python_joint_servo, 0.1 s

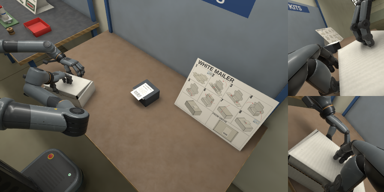R joints 48 59 -80 141 16 -77 84, 420 -38 971, 3 0 -100, 96 28 3, 64, tips 17 7 124, 27 87 125, 6 89 125, -16 87 121. L joints 42 46 -53 89 124 -39 -53, 549 4 917, -12 -55 -83, -39 79 -47, 32, tips 17 -22 123, 26 -70 125, 6 -71 124, -15 -71 121. Torso joints 726. Base. Camera 118 -870 1811, 49 39 -78, 61 -79 0
right.servo_j([0.842, 1.024, -1.404, 2.456, 0.279, -1.348, 1.459])
right.gripper.move(0.064)
right.move_thumb(0.017, 0.007, 0.124)
right.move_index(0.027, 0.087, 0.125)
right.move_middle(0.006, 0.089, 0.125)
right.move_ring(-0.016, 0.087, 0.121)
left.servo_j([0.725, 0.803, -0.931, 1.556, 2.158, -0.686, -0.922])
left.gripper.move(0.032)
left.move_thumb(0.017, -0.022, 0.123)
left.move_index(0.026, -0.070, 0.125)
left.move_middle(0.006, -0.071, 0.124)
left.move_ring(-0.015, -0.071, 0.121)
torso.move(0.726)
base.move(0.000, 0.000, 0.000)

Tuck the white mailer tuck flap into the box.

right.servo_j([0.848, 1.026, -1.393, 2.463, 0.347, -1.361, 1.445])
right.gripper.move(0.069)
right.move_thumb(0.017, 0.004, 0.124)
right.move_index(0.028, 0.089, 0.125)
right.move_middle(0.006, 0.090, 0.125)
right.move_ring(-0.017, 0.089, 0.121)
left.servo_j([0.725, 0.803, -0.931, 1.556, 2.158, -0.687, -0.923])
left.gripper.move(0.031)
left.move_thumb(0.017, -0.023, 0.124)
left.move_index(0.026, -0.070, 0.124)
